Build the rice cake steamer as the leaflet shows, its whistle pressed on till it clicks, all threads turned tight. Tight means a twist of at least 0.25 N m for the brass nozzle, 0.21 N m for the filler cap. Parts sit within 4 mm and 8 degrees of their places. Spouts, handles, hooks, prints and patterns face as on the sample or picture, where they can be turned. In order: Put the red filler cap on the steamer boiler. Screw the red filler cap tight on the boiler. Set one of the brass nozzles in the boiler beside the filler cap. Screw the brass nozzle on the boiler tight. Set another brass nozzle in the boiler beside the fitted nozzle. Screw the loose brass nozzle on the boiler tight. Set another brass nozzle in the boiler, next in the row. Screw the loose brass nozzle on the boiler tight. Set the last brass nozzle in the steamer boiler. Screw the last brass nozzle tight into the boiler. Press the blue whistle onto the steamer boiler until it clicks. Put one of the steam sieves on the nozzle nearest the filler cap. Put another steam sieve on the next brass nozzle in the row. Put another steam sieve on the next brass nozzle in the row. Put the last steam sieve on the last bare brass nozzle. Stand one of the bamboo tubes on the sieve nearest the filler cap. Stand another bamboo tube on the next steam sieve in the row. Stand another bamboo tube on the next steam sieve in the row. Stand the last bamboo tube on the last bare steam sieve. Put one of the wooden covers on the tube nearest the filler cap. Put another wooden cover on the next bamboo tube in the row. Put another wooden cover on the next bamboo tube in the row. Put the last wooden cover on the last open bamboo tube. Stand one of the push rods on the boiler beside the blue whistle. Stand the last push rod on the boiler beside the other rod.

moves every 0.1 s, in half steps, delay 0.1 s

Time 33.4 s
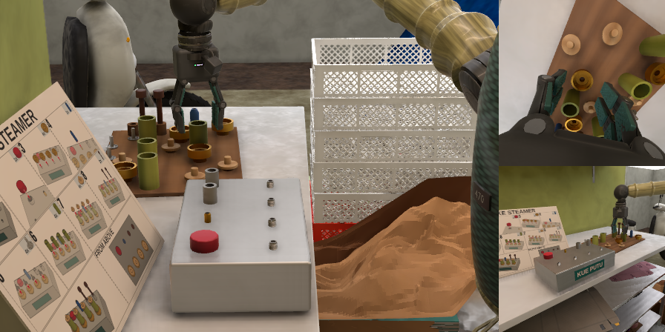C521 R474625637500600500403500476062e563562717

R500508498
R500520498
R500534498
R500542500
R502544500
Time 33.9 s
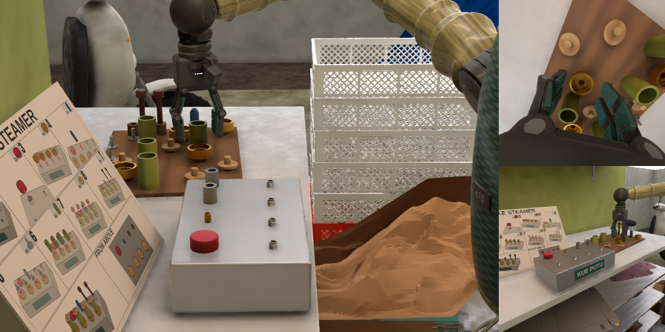C521 R474632637500600500403500476062e562563717

R502540500
R500528498
R500516498
R502508498
hold
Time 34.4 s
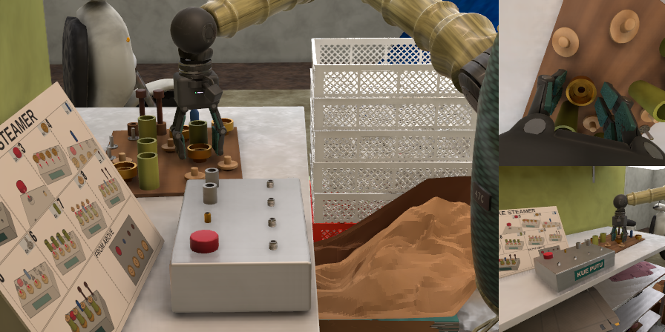C521 R474639637500600500403500476062e561564717

hold
R500500500500500500475
hold
hold
hold
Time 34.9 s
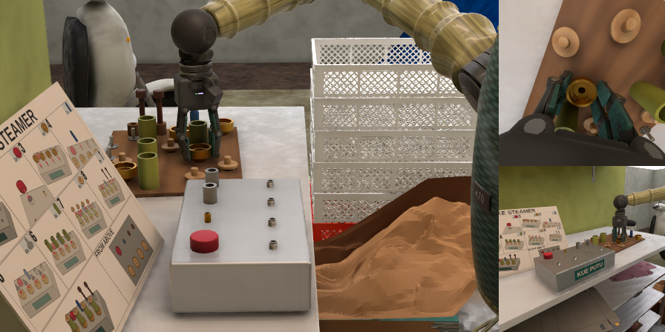C521 R474639637500600500403500476045e561564718

hold
hold
R500488498
R502474498
R502444491e504492499
R504416481500498500500e503476493
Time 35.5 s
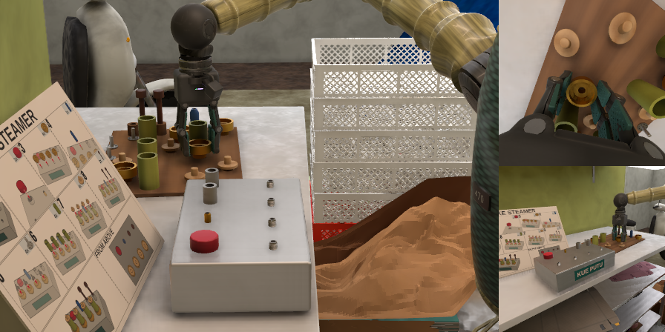C521 R474633636500600500403500476045e562563718

R511398453500492500500e491448477
R517396423500486500500e480428463
R524414397500478500500e468422451
R528438382500468498500e458426443
R528468376500454498500e449434437
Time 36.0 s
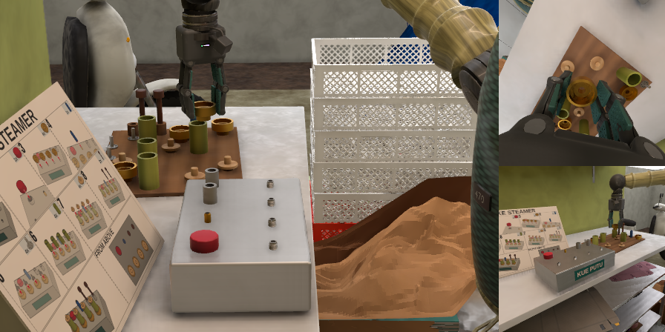C521 R480608612500600501410500457045e556546707

R528490374500444498500e442448436
R530498374498432500500
R530502376498420500500
R530504374498410498500e432472426
R530504374498404498500e427482423
